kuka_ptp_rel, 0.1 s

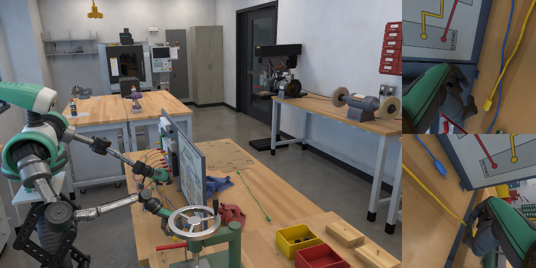R joints 25 47 -29 88 14 -62 17, 549 -428 49, 1 -47 -88, 100 1 1, 0, tips 18 38 106, 20 51 108, 7 44 65, -10 42 58, -21 41 53. L joints 58 12 -80 72 6 -75 39, 592 51 55, 24 55 -80, -94 34 -5, 8, tips 17 -30 107, 18 -64 108, 6 -43 74, -10 -40 66, -21 -39 59. Torso joints 383. Base. Camera 378 -1476 854, 27 91 -31, 96 -29 -4

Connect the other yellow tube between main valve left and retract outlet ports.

R: PTP_REL {A1 -0.34, A2 0.77, A3 0.62, A4 -0.34, A5 1.19, A6 0.59, A7 -0.55}
L: PTP_REL {A1 -0.32, A2 -0.71, A3 -0.15, A4 -1.57, A5 -0.42, A6 0.95, A7 0.29}
L: GRIP(8.6)
